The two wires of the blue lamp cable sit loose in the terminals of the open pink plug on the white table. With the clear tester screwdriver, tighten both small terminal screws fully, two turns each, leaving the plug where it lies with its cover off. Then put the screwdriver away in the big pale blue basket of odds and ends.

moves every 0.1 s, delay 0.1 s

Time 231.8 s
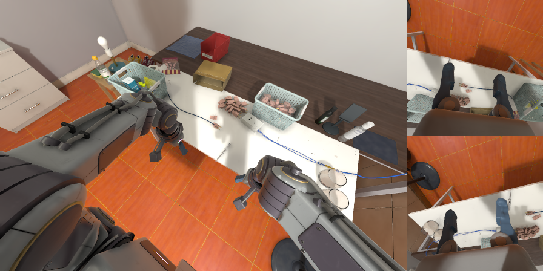C560 R539621269500600500417500555072e549538214 L475614303500600500417500555072e463529248

hold
R500502500 L500502500
R500506500e500506500 L500506500e500506500
R500513500e500513500 L500513500e500513500
R500520500e500521500 L500520500e500521500
R500526500e500525501 L500526500e501525501
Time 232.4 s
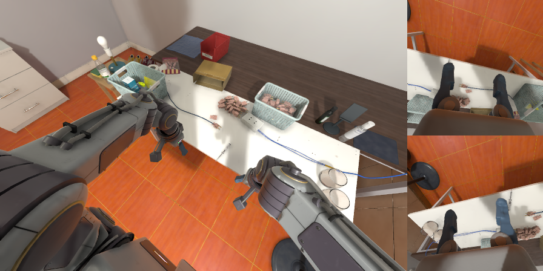C560 R539622269500600500417500555072e549539214 L475615303500600500417500555072e463530249

R500531500e501528502 L500531500e502527502
R500531500e501528502 L500531500e502527502
R500528500e500526500 L500527500e500526500
R500525500e500525499 L500525500e499526499
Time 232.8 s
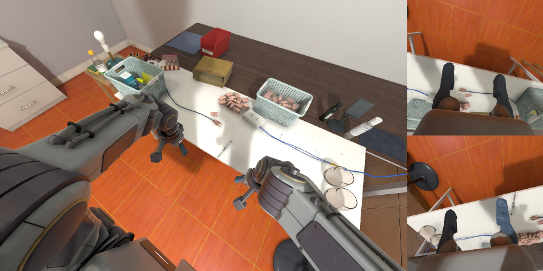C560 R542624271500600500417500556072e553540217 L478617305500600500417500556072e467531251

R500525500e500526499 L500525500e499526499
R500526500e500526500 L500526500e500526500
R500526500e500526500 L500526500e500526500
R500526500e500526500 L500526500e500526500
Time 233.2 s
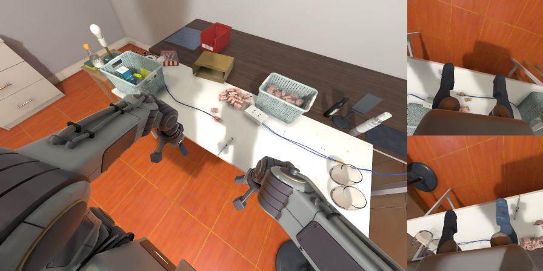C560 R537624273500600500416500555072e548540218 L473617306500600500417500555072e461531252

R500526500e500526500 L500526500e500526500
R500525500e500526500 L500525500e500526500
R500525500e500526500 L500525500e500526500
R500526500e500526500 L500526500e500526500
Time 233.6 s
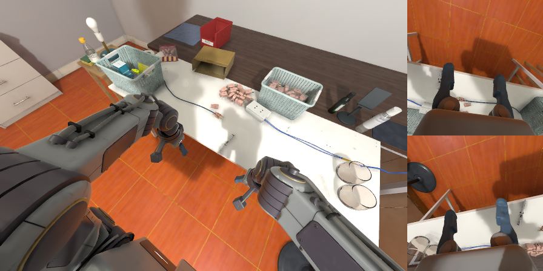C560 R539624268500600500417500556072e549540214 L475616302500600500417500556072e463530249

R500526500e500526500 L500526500e500526500
R500525500e500525500 L500525500e500526499
R500521500e499524498 L500521500e498525498
R500515500e499519497 L500515500e497520497
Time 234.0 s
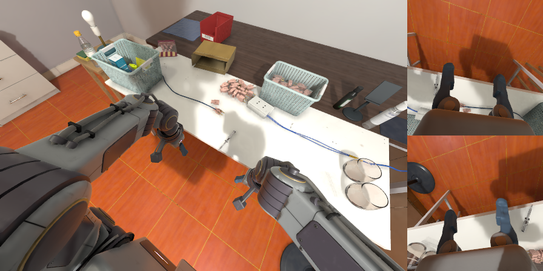C560 R538625268500600500417500556072e548540213 L474617302500600500417500556072e462531248

hold
hold
hold
R501500500500500500460 L500501500500499500460
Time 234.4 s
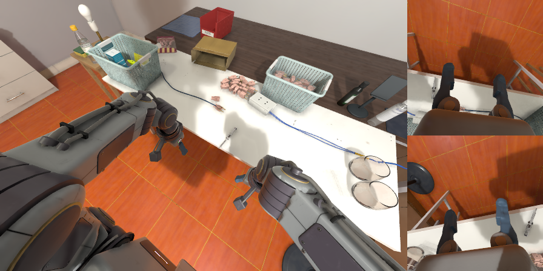C560 R534622274500600500417500555072e544539219 L470614308500600500417500556072e457530253

R505498500500498502460 L503501501500494500460
R512494501501496504460 L507502503500487500460
R524488503502493507500 L515503506500474500500
R534482504504489510464 L523505509500463500460
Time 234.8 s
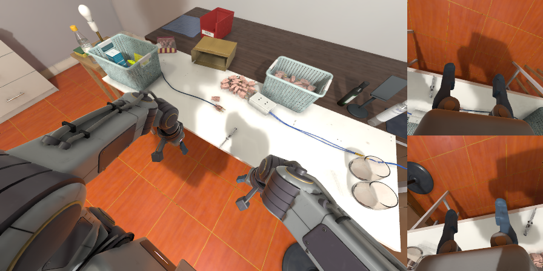C560 R536621274498600500416498554066e545539218 L471615308500600500413500550066e458530254

R543477505504487512500 L528505510500454500500
R547475505505485513500 L530506511500449500500
R549474505505485514500 L531506511500447500500
R549474505505484514500 L531506512501446499500
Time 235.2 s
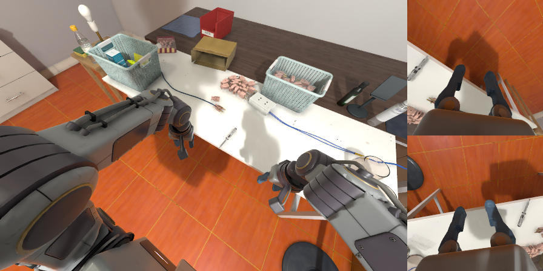C560 R549614276485599504410484541031e553539213 L479617311499600499400499503031e457531260

R549473505505484514500 L531506512501446499500
R549473505505484514500 L531506512501445499500
R547474505505485514500 L531506512500446500500
R543477504504486513500 L531506511500446500500
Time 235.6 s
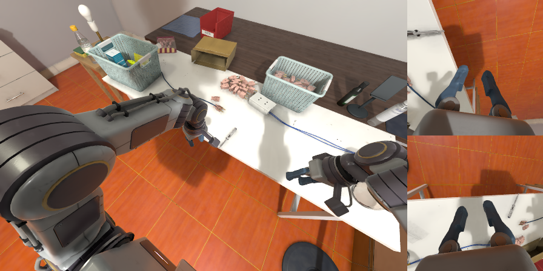C560 R566604277467594505408467522030e560543213 L490619315500600500418500442026e458534267

R534482503503489510500 L531506512500446500500
R524488502502492506500 L531506511501446500500
R513494501501496503500 L531506512501446500500
L531506511501446499500
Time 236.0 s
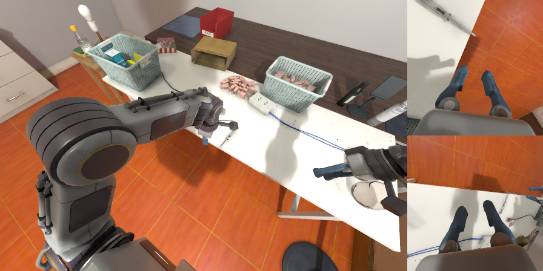C560 R579597278454589503411454507030e565552218 L501621319499600499470499405026e461540275

L530506512501446499500
L530506512501446499500
L530506511500448500500
L528506510500452500500
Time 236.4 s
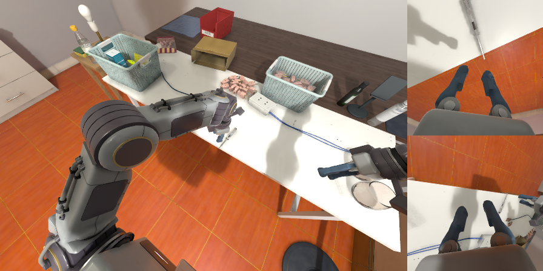C560 R580597278453588503412453506030e565554219 L511622324500600500533500406026e466547281

L523505508500461500500
L516504505501472500500e515522505
L509502503501485500500
hold
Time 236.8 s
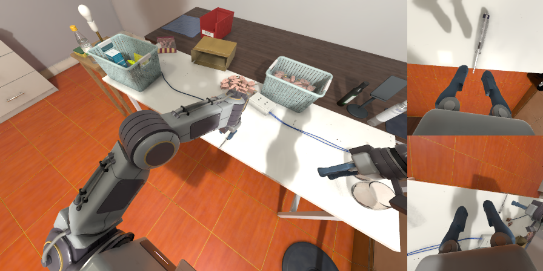C560 R580597278453588503412453506030e565554219 L520624327500600499575500433026e472556284

hold
L500500500500500500500
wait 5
L500504500500500500494
L500508500
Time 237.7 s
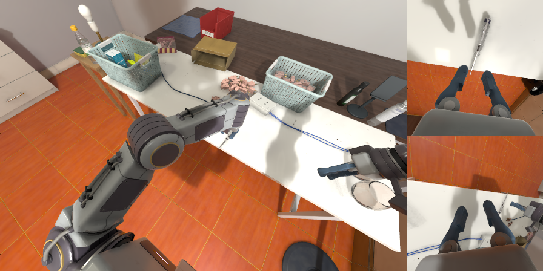C560 R580597278453588503412453506030e565554219 L521624327500600500578500438026e474558284

L500517499500501500500
L499523499e501513508
L499528499500502500500e501516509
L500528499e502517509
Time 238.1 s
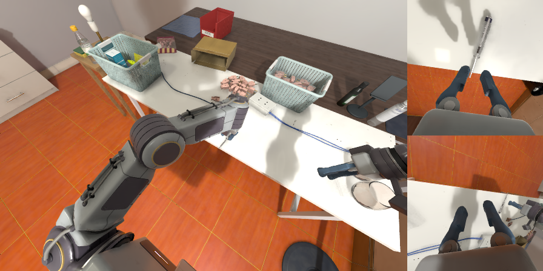C560 R580597278453588503412453506030e565554219 L521629327500600500578500437020e474560286

L500525500
L500520500
L500513500
L500508500
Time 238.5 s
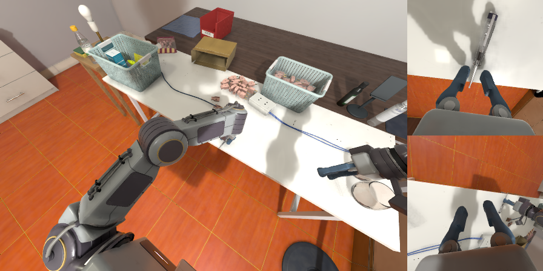C560 R580597279453588503412453506030e565554219 L521638327500600500577500436020e474566288

L500504500
hold
hold
L500500500500501500480
